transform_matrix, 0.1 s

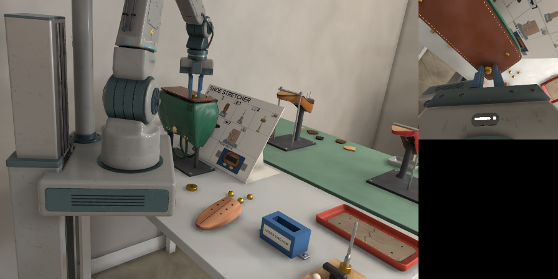R 254 360 287, 1 0 -100, 100 -10 1, 19. Base. Camera 104 -886 555, 16 93 -32, 99 -14 9
matrix: 0.096 0.995 0.008 0.254 0.995 -0.096 0.005 0.360 0.006 0.007 -1.000 0.287; gripper: 0.019
base: 0.000 0.000 0.000

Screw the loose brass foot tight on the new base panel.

matrix: 0.096 0.995 0.007 0.253 0.995 -0.096 0.005 0.359 0.005 0.007 -1.000 0.287; gripper: 0.033
